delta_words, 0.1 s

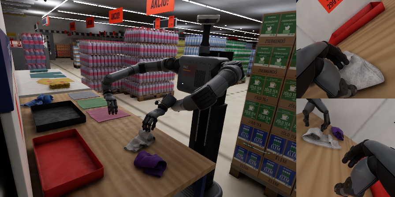R -215 435 1085, 13 94 -32, 36 -34 -87, 50, tips 17 13 123, 27 80 125, 6 80 125, -16 80 121. L 26 478 952, -20 96 -21, 67 29 69, 51, tips 17 -13 123, 27 -80 125, 6 -80 125, -16 -80 121. Base. Camera 537, 1 29 96, 100 -4 0

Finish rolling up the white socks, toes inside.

R right 0 open 1t500500500i500500500r500500500 L down 9 tipaway 0t500500500i500500500r500499500 B500500500
